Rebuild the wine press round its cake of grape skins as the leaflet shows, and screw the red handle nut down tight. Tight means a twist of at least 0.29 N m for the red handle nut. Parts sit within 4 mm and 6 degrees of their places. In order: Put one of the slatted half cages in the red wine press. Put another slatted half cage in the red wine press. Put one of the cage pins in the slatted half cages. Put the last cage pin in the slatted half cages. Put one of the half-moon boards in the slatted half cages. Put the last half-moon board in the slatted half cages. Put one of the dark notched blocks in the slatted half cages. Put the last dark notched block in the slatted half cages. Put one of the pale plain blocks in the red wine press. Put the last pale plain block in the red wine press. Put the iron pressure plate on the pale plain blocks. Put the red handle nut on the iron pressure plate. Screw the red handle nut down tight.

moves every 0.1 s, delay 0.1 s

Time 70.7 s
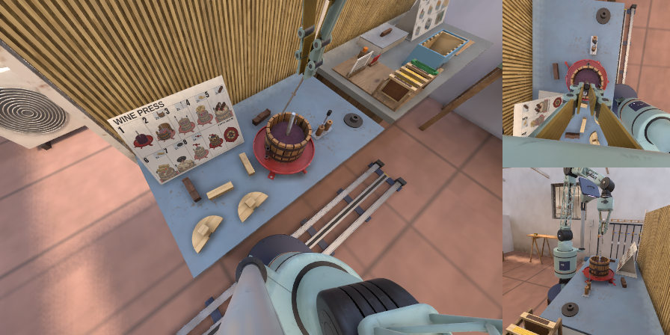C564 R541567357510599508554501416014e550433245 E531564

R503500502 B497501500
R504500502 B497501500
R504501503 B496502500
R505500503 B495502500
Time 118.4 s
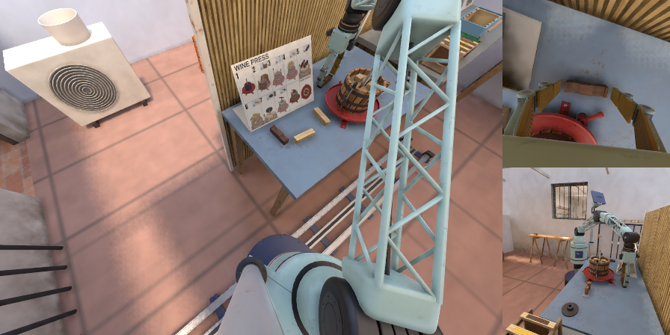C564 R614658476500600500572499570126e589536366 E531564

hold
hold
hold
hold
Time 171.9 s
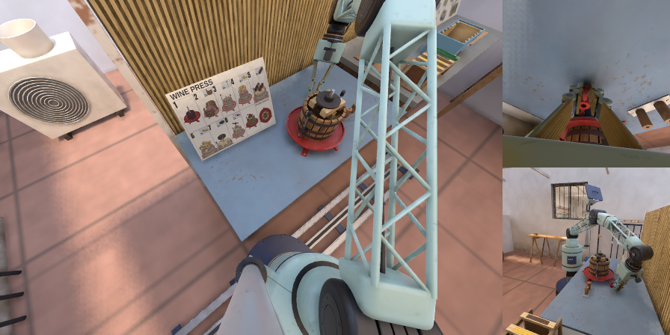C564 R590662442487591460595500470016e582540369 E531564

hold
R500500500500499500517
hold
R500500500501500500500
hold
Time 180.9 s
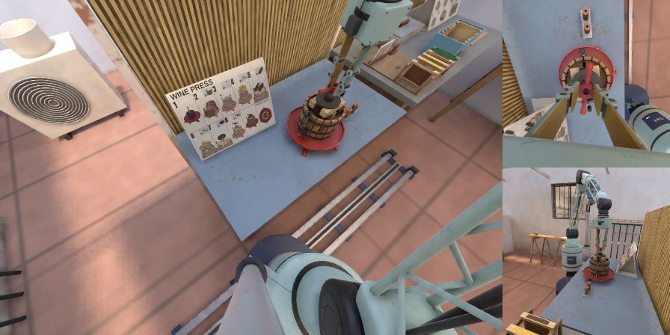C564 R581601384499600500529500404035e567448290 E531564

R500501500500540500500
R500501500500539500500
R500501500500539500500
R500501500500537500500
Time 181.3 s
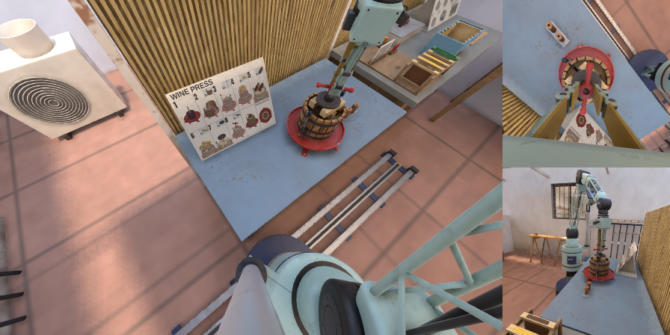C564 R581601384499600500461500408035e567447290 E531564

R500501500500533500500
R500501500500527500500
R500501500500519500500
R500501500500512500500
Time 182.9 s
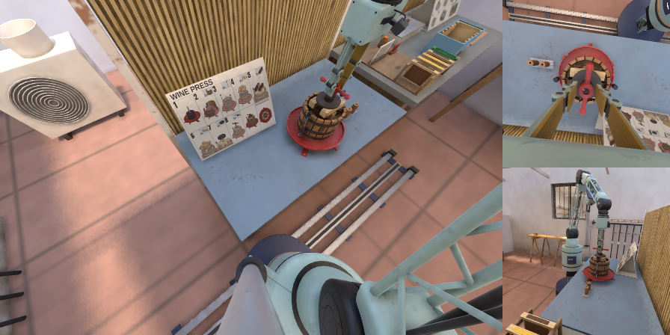C564 R581601384500600501418500442052e567447289 E531564

hold
R500493500500499500500
R500487500500499500460
R505483503500500500460
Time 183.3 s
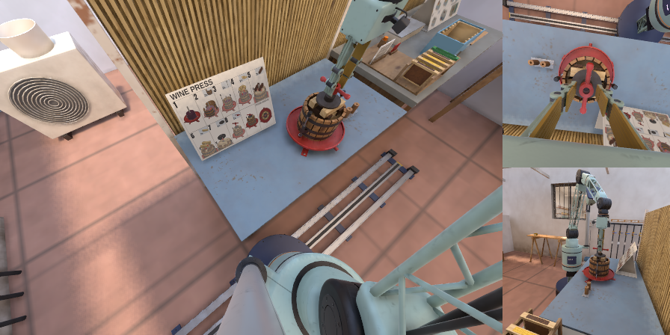C564 R581598384500600501419500441052e566446288 E531564

R511486507500500500460
R517492509
R520499510500500500460
R520509505500500500472
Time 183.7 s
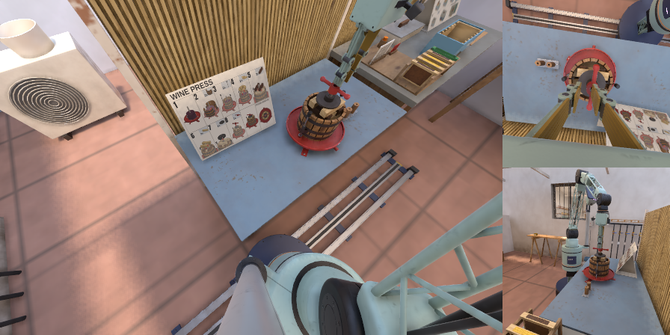C564 R588595387499600501419500441013e569447289 E531564

R516515498
R511516489
R506513483
R500507478500499499500
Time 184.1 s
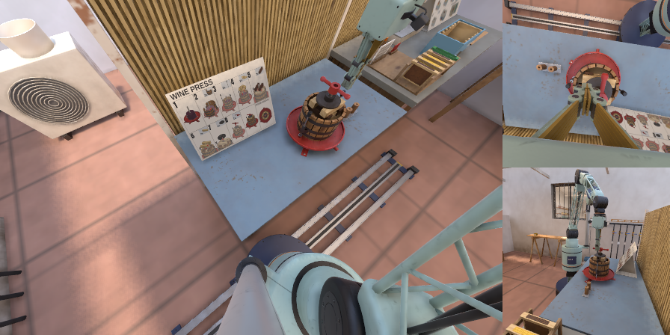C564 R593600385499600501419499441000e572448291 E531564

R494502478500497499500
R485500477500495499500
R477500478500494500500
R469500484499493500500
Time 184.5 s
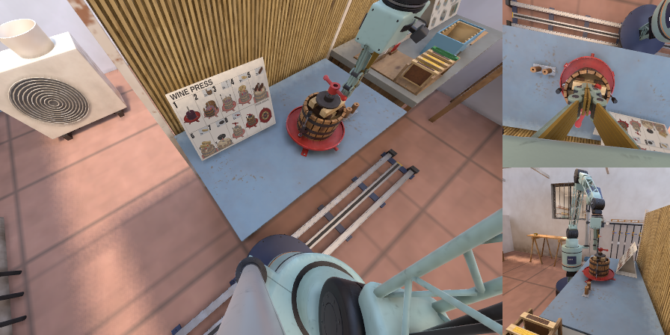C564 R589602375500600502422501437000e570445284 E531564

R466500494499493500500
R465500507499493500500
R469501516499493501500
R476502526499493501500
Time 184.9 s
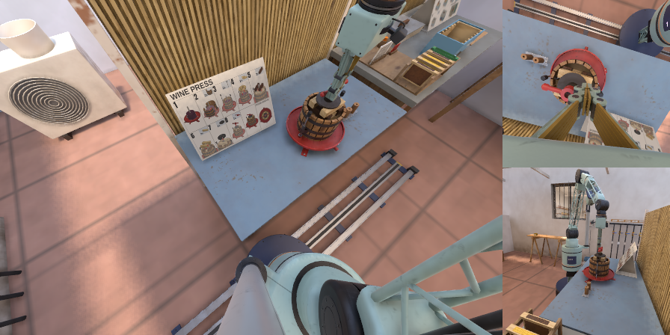C564 R575602374501600502429502429000e563443281 E531564

R485501533499493502500
R497501535500493502500
R509501535501494502500
R520501529501494501500
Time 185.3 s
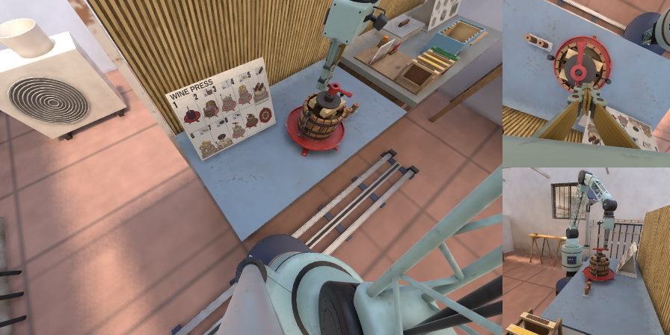C564 R570602388500600500437500422000e561448291 E531564

R528502523501493501500
R533501511502493500500
R536500501502493500500
R533500488501494500500
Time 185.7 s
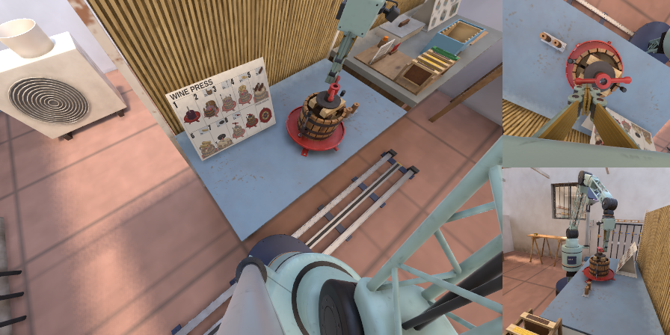C564 R584602395499600500446499416000e569452299 E531564

R530501479501494499500
R520500470501493499500
R509500466500493499500
R497499465500493498500
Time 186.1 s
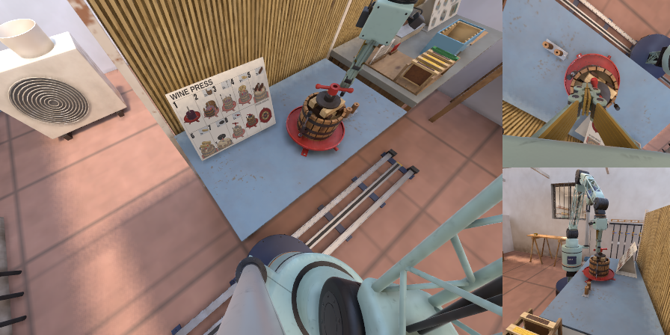C564 R593602384498600501455500411000e572448290 E531564

R486500467499493499500
R476500473498493499500
R470501483498493499500
R465501494498493500500
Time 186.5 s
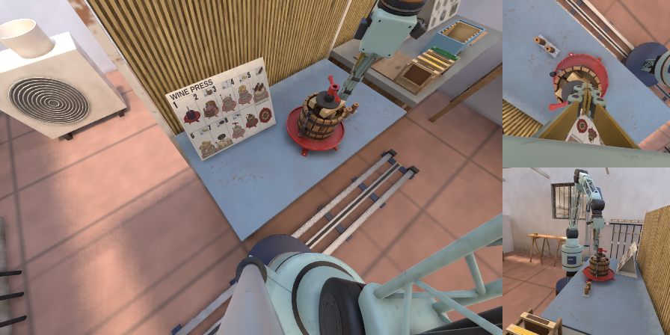C564 R584603373500600502465502406000e567444281 E531564

R465500505499494501500
R469501517499494501500
R475501525499493501500
R485501532499493502500
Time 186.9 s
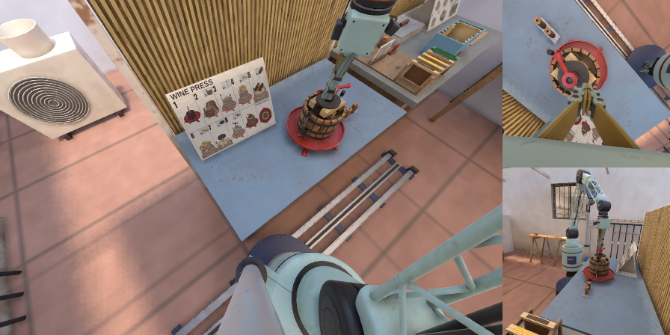C564 R571603378501600501474501403000e561445286 E531564

R496501535500493502500
R509501535500493502500
R519501531501493501500
R528501523502493501500
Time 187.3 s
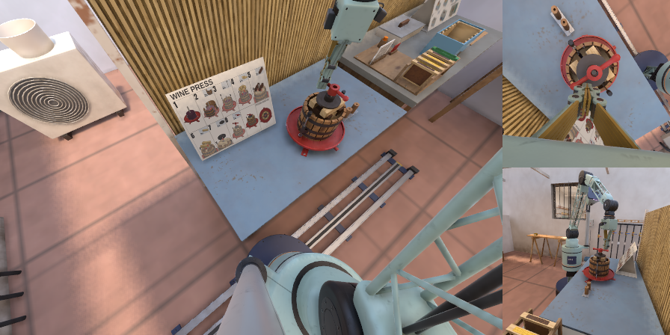C564 R573603393500600499484499401000e563451297 E531564

R533501513502494500500
R536501501502494500500
R534501490501493500500
R529499478501493499500
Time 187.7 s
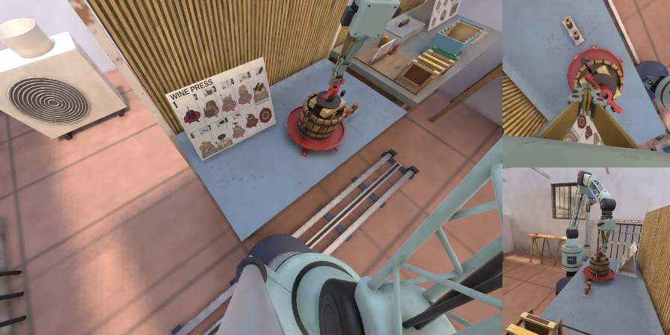C564 R587603394498600500495499400000e570453299 E531564

R521500471501494498500
R510500467500494498500
R501500469500494499500
R496500476499495499500
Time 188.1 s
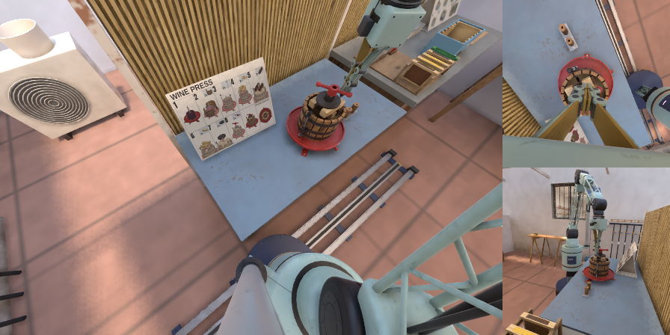C564 R593604383499600501503501400000e572449291 E531564

R495500485499497499500
R496501494
hold
hold
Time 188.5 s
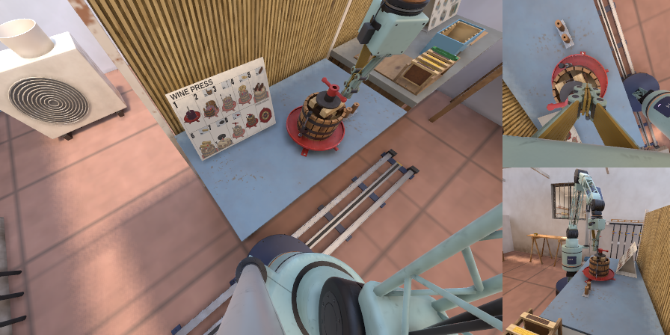C564 R591604377500600501507501400000e571446286 E531564

hold
hold
R495500495499498500500
R488499489500497500500
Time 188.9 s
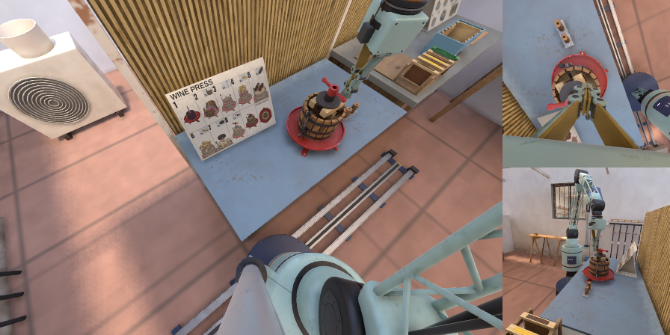C564 R590604376500600500508500400000e570446286 E531564

R477499487500495500500
R470499490500494500500
R466500499499493500500
R467499508499493501500
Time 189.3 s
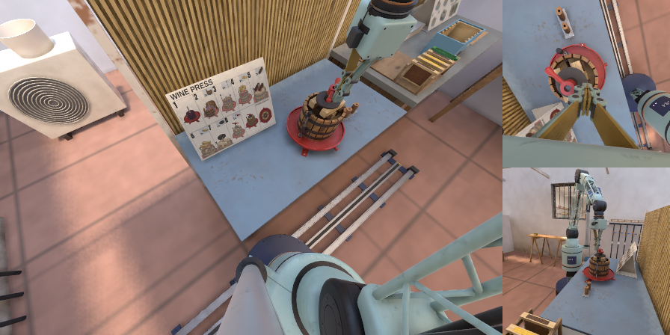C564 R579603373501600501516501401000e565444283 E531564

R472501519499493501500
R478501527500494502500
R489501532500494502500
R499501535500493501500
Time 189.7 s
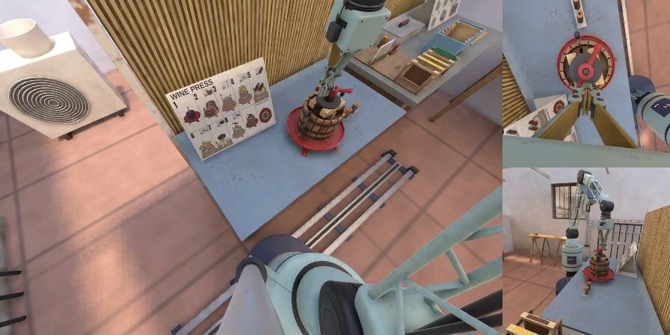C564 R570603383501600499525499403000e561447290 E531564

R511502534501493501500
R520501529501494501500
R529501519502494501500
R533501511502493500500
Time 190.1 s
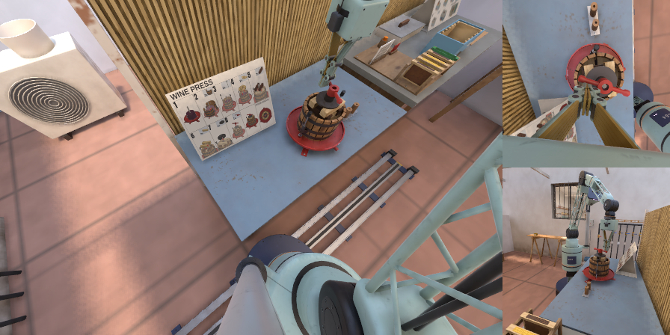C564 R577604395499600499535499406000e566453299 E531564

R535500499502493500500
R533500490501493499500
R527500479501494499500
R519501472501494499500
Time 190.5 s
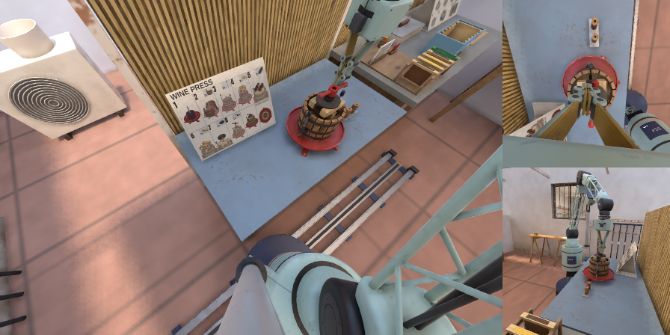C564 R591604391499600500544500410000e572452297 E531564

R509501466500494499500
R500500466500493499500
R488499468499493499500
R479499473499494499500
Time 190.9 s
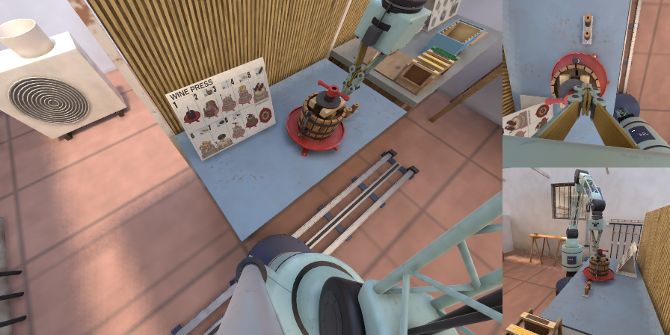C564 R591604378499600501553502415000e571446287 E531564

R470501482499494499500
R467500491499493500500
R466501503498493500500
R468500512498494501500
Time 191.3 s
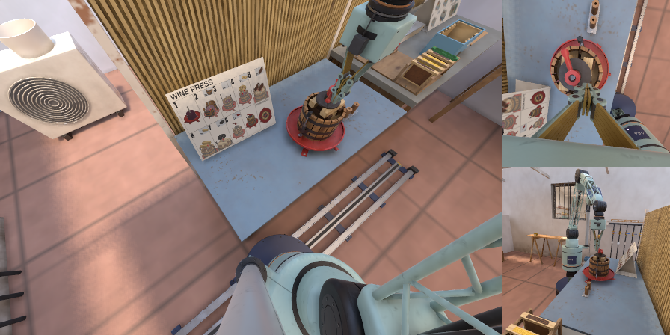C564 R578604373501600501561500421000e564444283 E531564

R473501523499494501500
R482501529500493501500
R493502534500493502500
R503501534500493502500
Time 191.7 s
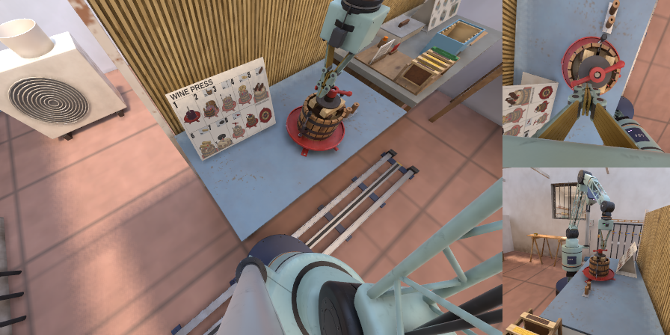C564 R570604384501600499569499427000e561448292 E531564

R515501532501493501500
R523501526501494501500
R531500517502494501500
R533501507501494500500
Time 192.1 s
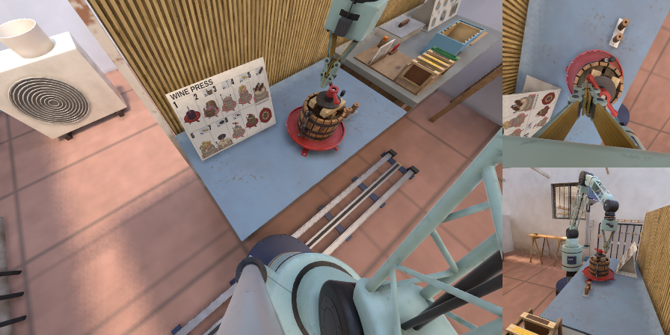C564 R578605395499600499576500435000e566453300 E531564

R534500495502494500500
R532501487502493499500
R525500475501493499500
R517501469500493499500
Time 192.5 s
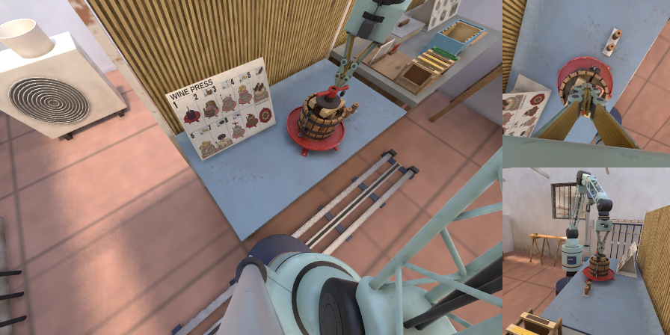C564 R590605392499600500581501441000e571453299 E531564

R506500466500494498500
R496500467500494498500
R488500472499494499500
R487499480499495500500
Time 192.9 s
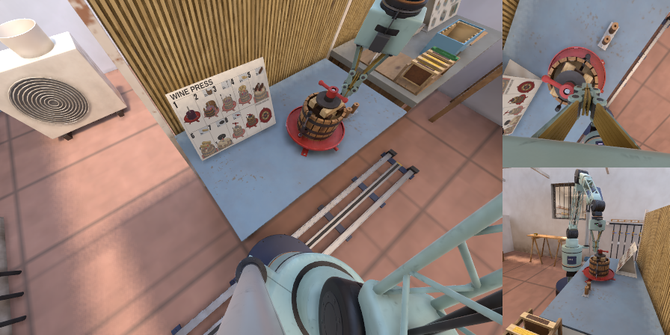C564 R591605377500600502587501450000e571446287 E531564

R491495490
R496489497498499500540
R497482506498500500540
R494477512499500500540
